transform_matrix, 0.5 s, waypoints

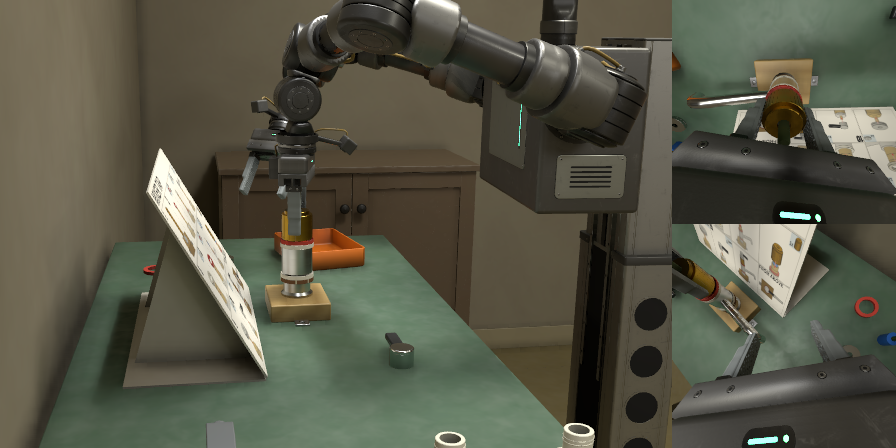R 572 -87 995, 32 53 -79, 85 -52 0, 72. L 520 110 972, 0 0 -100, 19 98 0, 50. Base. Camera 591 1472 1281, -10 -97 -22, -100 10 1
right matrix: 0.409 0.853 0.324 0.572 0.671 -0.522 0.527 -0.087 0.618 0.001 -0.786 0.995; gripper: 0.072
left matrix: -0.983 0.186 -0.001 0.520 0.186 0.983 -0.001 0.110 0.001 -0.001 -1.000 0.972; gripper: 0.050
base: 0.000 0.000 0.000

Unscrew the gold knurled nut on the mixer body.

right matrix: 0.409 0.853 0.323 0.572 0.672 -0.522 0.526 -0.087 0.617 0.002 -0.787 0.995
left matrix: -0.769 0.639 -0.002 0.520 0.639 0.769 0.001 0.110 0.002 -0.001 -1.000 0.975; gripper: 0.065
